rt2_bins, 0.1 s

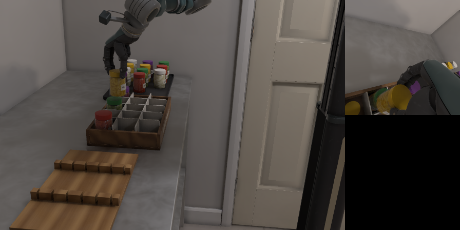R 551 -28 171, 1 0 -100, 70 -71 1, 39, tips 15 18 124, 23 72 126, 7 73 125, -10 42 56, -22 42 51. Base. Camera 316 1021 446, 6 -93 -36, -100 -8 3

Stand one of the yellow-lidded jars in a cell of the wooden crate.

0 131 139 128 128 128 128 189 128 128 128 128 128 128 128 128 128 128 128 128 128 128 128 128 128 128
